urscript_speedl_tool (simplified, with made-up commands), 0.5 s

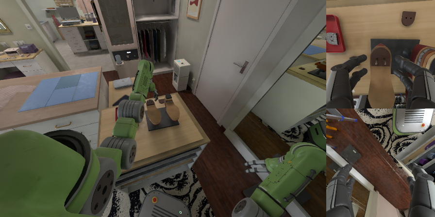R 527 657 142, 0 100 0, -94 0 34, 126, tips 18 -74 147, 18 74 147, -18 74 147, -18 -74 147. L -102 558 618, 0 100 1, 97 0 23, 64, tips 18 40 146, 18 -40 147, -18 -40 147, -18 40 146. Base. Head 20 47. Camera 756, 0 73 68, 100 0 0

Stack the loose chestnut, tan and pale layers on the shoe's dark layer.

right: speedl(in_tool([0.000, -0.001, 0.001, 0.00, 0.00, 0.00]), a=5)
right: rq_move(0)
right: set_thumb([0.000, 0.000, 0.000])
right: set_index([0.000, 0.000, 0.000])
right: set_middle([0.000, 0.000, 0.000])
right: set_ring([0.000, 0.000, 0.000])
left: speedl(in_tool([-0.068, -0.127, -0.028, 0.00, -0.01, -0.02]), a=5)
left: rq_move(127)
left: set_thumb([0.000, 0.000, 0.000])
left: set_index([0.000, 0.000, 0.000])
left: set_middle([0.000, 0.002, 0.000])
left: set_ring([0.000, 0.000, 0.000])
set_base([0.000, 0.000, 0.000])
set_head([0.00, 0.00])
